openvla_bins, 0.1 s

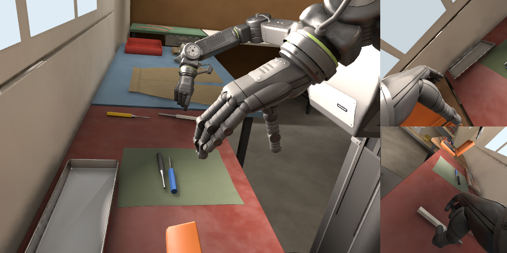R -13 -62 1043, -10 90 43, -11 42 -90, 23, tips 14 15 90, 14 64 92, 6 36 62, -8 34 55, -18 33 50. L 63 23 371, -10 90 42, 99 4 15, 81, tips 13 10 103, 18 -89 104, 3 -90 105, -11 -90 102, -24 -88 86. Base. Camera 425, 10 -90 -42

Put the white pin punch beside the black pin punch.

128 134 130 127 133 130 73 128 128 128 128 128 128 128 128 128 128 128 128 128 128 128 128 128 128 128 128 128 255 128 128 128 128 128 128 128 128 128 128 128 128 128 128 128 128 128 128
